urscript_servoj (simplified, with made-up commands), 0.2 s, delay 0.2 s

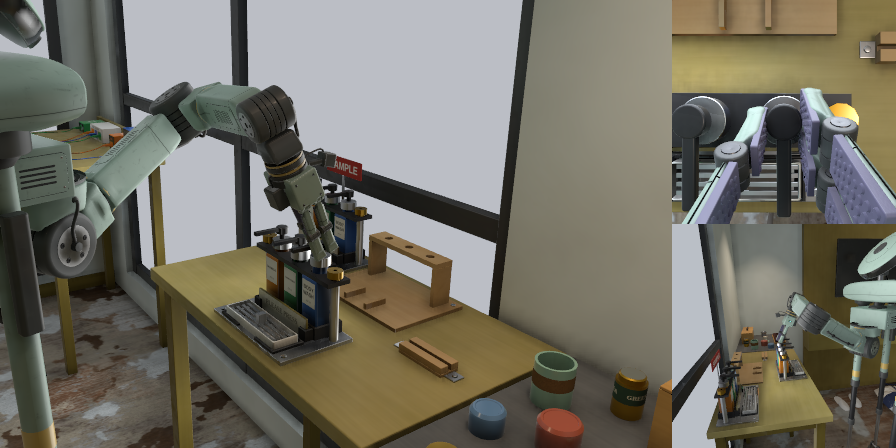R joints -14 116 67 120 80 98 -95, 527 -321 165, 39 -10 -91, -27 -96 0, 20. Torso joints 561. Camera -271 -987 545, 75 59 -32, 62 -78 2
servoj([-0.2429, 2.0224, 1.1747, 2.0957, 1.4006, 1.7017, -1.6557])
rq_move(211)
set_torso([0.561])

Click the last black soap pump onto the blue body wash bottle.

servoj([-0.2424, 2.0049, 1.2124, 2.1202, 1.4296, 1.6752, -1.6710])
rq_move(230)
